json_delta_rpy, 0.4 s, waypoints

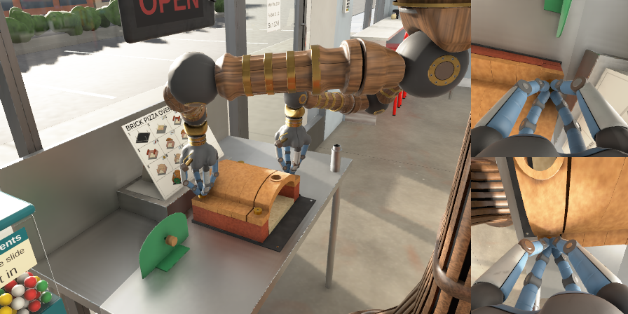R 502 -138 134, 2 2 -100, 66 -75 0, 4, tips 0 -12 181, 10 -1 181, 4 12 180, -5 1 181. L 720 136 133, 0 -2 -100, 55 84 -2, 10, tips 0 17 178, 13 -1 179, -1 -13 179, -19 -2 179. Base. Camera 37 1026 787, 47 -77 -43, -86 -50 -4

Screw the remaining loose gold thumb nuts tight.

{"right": {"position": {"x": -1.6, "y": -1.1, "z": -21.2}, "rotation": {"roll": -0.4, "pitch": 0.7, "yaw": -0.1}, "grip": 0.00, "thumb": {"thumb_x": 0.0, "thumb_y": 17.4, "thumb_z": -10.1}, "index": {"index_x": -23.4, "index_y": 1.0, "index_z": -14.0}, "middle": {"middle_x": -4.2, "middle_y": -21.5, "middle_z": -13.0}, "ring": {"ring_x": 20.0, "ring_y": -1.0, "ring_z": -12.1}}, "left": {"position": {"x": 0.5, "y": -0.1, "z": -13.7}, "rotation": {"roll": -0.1, "pitch": -0.1, "yaw": 3.5}, "grip": 0.00, "thumb": {"thumb_x": 0.0, "thumb_y": -4.0, "thumb_z": 0.5}, "index": {"index_x": -4.3, "index_y": 0.0, "index_z": -0.2}, "middle": {"middle_x": 1.0, "middle_y": 4.0, "middle_z": 0.0}, "ring": {"ring_x": 4.3, "ring_y": 1.7, "ring_z": 0.0}}, "base": {"forward": -0.2, "left": -0.1, "turn_left": 0.0}}
